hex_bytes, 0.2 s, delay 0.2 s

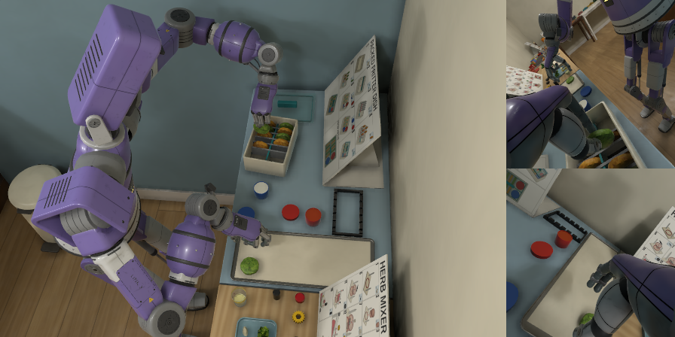R -109 1312 702, 0 100 1, 99 0 -12, 63, tips 15 8 125, 23 86 125, 7 86 126, -10 40 66. L -70 1259 1098, 0 100 0, 27 0 96, 2, tips 16 -34 124, 16 -59 125, 7 -44 69, -10 -41 62. Base. Camera 1395, -6 81 59, 100 8 0

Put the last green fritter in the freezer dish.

7D27F980980080080057D800800800800800800800800800800800800800800800800800800FFF800800800800800800800800800800800800800800800
